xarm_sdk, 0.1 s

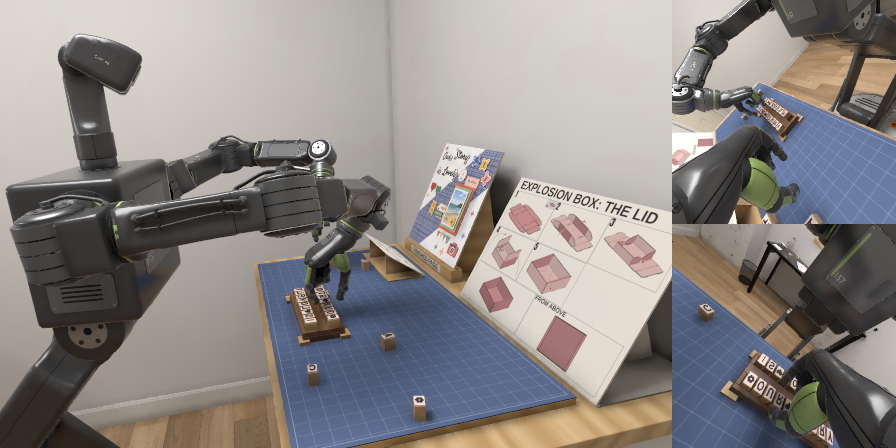R 413 15 75, -1 1 -100, -99 -17 1, 21, tips 15 22 124, 15 72 125, 7 44 67, -10 41 60, -22 41 54. L 408 308 126, 0 -1 -100, 18 98 -1, 22, tips 15 -21 124, 15 -73 126, 7 -44 74, -10 -41 66, -21 -39 59. Base. Camera 386 -859 456, 6 96 -26, 99 -8 -7
right.set_servo_cartesian([413.3, 15.5, 74.6, 179.5, 0.7, -80.1])
right.set_gripper_position(186)
right.move_thumb(15.0, 21.9, 124.2)
right.move_index(15.1, 71.7, 125.5)
right.move_middle(6.6, 44.0, 66.7)
right.move_ring(-9.6, 40.9, 60.2)
right.move_little(-21.7, 41.0, 54.4)
left.set_servo_cartesian([407.9, 308.2, 125.5, -179.7, 0.0, 169.8])
left.set_gripper_position(195)
left.move_thumb(14.9, -21.2, 124.4)
left.move_index(15.0, -72.9, 125.6)
left.move_middle(6.6, -43.5, 74.0)
left.move_ring(-9.9, -40.5, 65.6)
left.move_little(-21.3, -39.5, 59.2)
base.move(0.0, 0.0, 0.0)

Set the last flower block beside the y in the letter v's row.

right.set_servo_cartesian([427.5, -27.0, 79.7, 179.5, 0.7, -70.6])
right.set_gripper_position(195)
right.move_thumb(15.1, 21.5, 124.2)
right.move_index(15.2, 73.3, 125.5)
right.move_middle(6.6, 44.0, 72.7)
right.move_ring(-9.7, 40.9, 62.2)
right.move_little(-21.7, 41.0, 57.4)
left.set_servo_cartesian([407.8, 307.9, 125.6, -179.7, 0.0, 169.8])
left.set_gripper_position(196)
left.move_thumb(14.9, -20.6, 124.8)
left.move_index(15.2, -73.4, 125.2)
left.move_middle(6.6, -43.6, 74.2)
left.move_ring(-9.9, -40.5, 65.5)
left.move_little(-21.0, -39.5, 59.3)
